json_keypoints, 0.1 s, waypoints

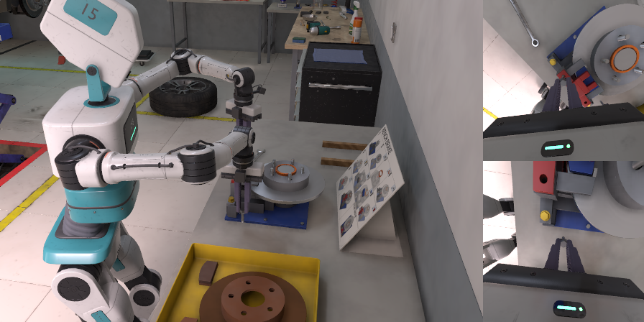R 480 -23 80, 0 0 -100, 97 -26 0, 16. L 495 225 185, 0 -1 -100, 72 -70 1, 16. Base. Camera 409 -1257 909, 5 88 -47, 100 -5 0
{"right": {"points": [479.4, -23.1, 199.5, 462.5, -18.3, 79.5, 497.1, -27.4, 79.6]}, "left": {"points": [495.0, 225.5, 305.0, 508.0, 212.1, 185.1, 482.4, 237.1, 184.9]}, "base": [0.0, 0.0, 0.000]}

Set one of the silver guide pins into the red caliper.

{"right": {"points": [478.9, -23.3, 199.6, 470.1, -20.2, 79.6, 489.4, -25.5, 79.7]}, "left": {"points": [495.2, 225.6, 304.8, 502.5, 217.7, 184.9, 488.2, 231.7, 184.8]}}
